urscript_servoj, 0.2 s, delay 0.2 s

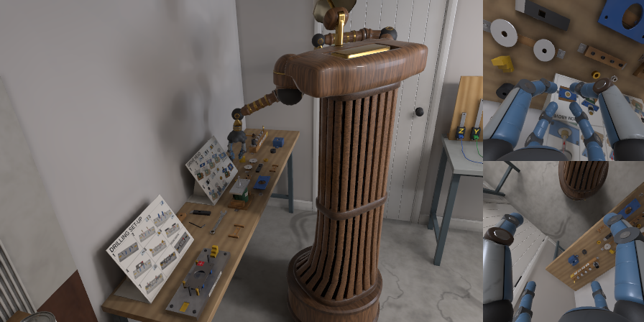R joints 62 104 -77 131 109 -90 25, 498 -232 531, 0 0 -100, 71 71 0, 195, tips 0 -110 179, 109 0 179, 0 109 179, -109 0 179. L joints -43 80 115 97 -82 -60 -36, 649 315 133, -3 15 -99, -93 -36 -2, 42, tips 0 31 179, 31 0 179, 0 -31 179, -31 0 179. Torso joints 527. Base. Camera -1329 1136 1195, 82 -35 -46, -43 -90 -8
servoj([1.0886, 1.8206, -1.3511, 2.2892, 1.8990, -1.5710, 0.4423]) # right
rq_move(0) # right
set_thumb([0.000, -0.110, 0.179]) # right
set_index([0.109, 0.000, 0.179]) # right
set_middle([0.000, 0.109, 0.179]) # right
set_ring([-0.109, 0.000, 0.179]) # right
servoj([-0.7422, 1.3923, 2.0122, 1.6883, -1.4363, -1.0523, -0.6199]) # left
rq_move(200) # left
set_thumb([0.000, 0.031, 0.179]) # left
set_index([0.031, 0.000, 0.179]) # left
set_middle([0.000, -0.031, 0.179]) # left
set_ring([-0.031, 0.000, 0.179]) # left
set_torso([0.527])
set_base([0.000, 0.000, 0.0000])

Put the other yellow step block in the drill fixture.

servoj([1.0884, 1.8217, -1.3489, 2.2885, 1.9015, -1.5719, 0.4423]) # right
servoj([-0.7513, 1.3624, 1.9660, 1.4513, -1.5285, -1.0621, -0.7724]) # left
set_index([0.030, 0.000, 0.179]) # left
set_middle([0.000, -0.030, 0.179]) # left
set_ring([-0.031, 0.000, 0.178]) # left
set_torso([0.526])
set_base([0.000, 0.000, -0.0003])
